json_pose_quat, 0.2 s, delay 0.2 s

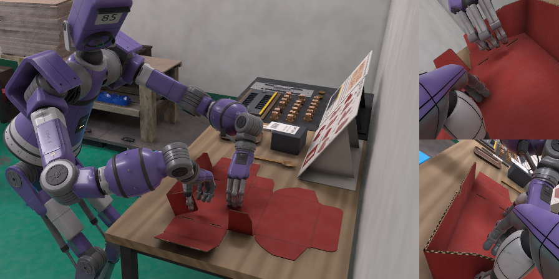R 536 -158 53, 2 6 -100, 17 98 7, 35, tips 14 19 125, 21 69 126, 4 68 125, -12 70 122. L 610 -25 16, 1 -1 -100, -12 99 -1, 89, tips 15 5 124, 21 -98 125, 4 -99 125, -12 -99 122. Base. Camera 940 -1153 764, -31 85 -43, 93 36 4
{"right": {"position": [0.536, -0.158, 0.053], "rotation": [0.006, 0.087, 0.996, 0.032], "gripper": 0.035, "thumb": [0.014, 0.019, 0.125], "index": [0.021, 0.069, 0.126], "middle": [0.004, 0.068, 0.125], "ring": [-0.012, 0.070, 0.122]}, "left": {"position": [0.610, -0.025, 0.016], "rotation": [0.007, -0.059, 0.998, -0.007], "gripper": 0.089, "thumb": [0.015, 0.005, 0.124], "index": [0.021, -0.098, 0.125], "middle": [0.004, -0.099, 0.125], "ring": [-0.012, -0.099, 0.122]}, "base": [0.000, 0.000, 0.000]}

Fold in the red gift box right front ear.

{"right": {"position": [0.502, -0.112, 0.042], "rotation": [0.003, 0.061, 0.998, 0.029], "gripper": 0.028, "thumb": [0.015, 0.025, 0.124], "index": [0.021, 0.069, 0.125], "middle": [0.004, 0.069, 0.125]}, "left": {"position": [0.607, -0.023, 0.003], "rotation": [0.000, -0.057, 0.998, 0.001], "gripper": 0.073, "thumb": [0.015, -0.001, 0.126], "middle": [0.005, -0.097, 0.126], "ring": [-0.012, -0.100, 0.122]}}
